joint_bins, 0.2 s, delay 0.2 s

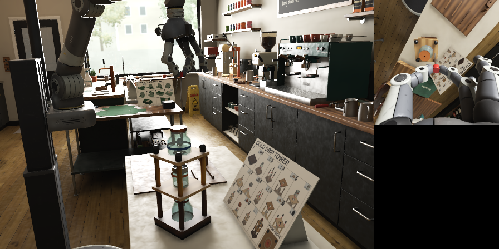R joints 56 27 8 66 -33 104 -108, 449 -469 1340, 5 2 -100, 90 44 6, 10, tips 0 -19 175, 30 95 176, 0 15 177, -30 96 176. Torso joints 886. Base. Camera 119 -1527 1427, 30 92 -25, 95 -32 -4

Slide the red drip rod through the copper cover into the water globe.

132 132 127 129 131 121 126 0 128 128 128 128 128 128 128 128 128 128 128 128 128 128 128 128
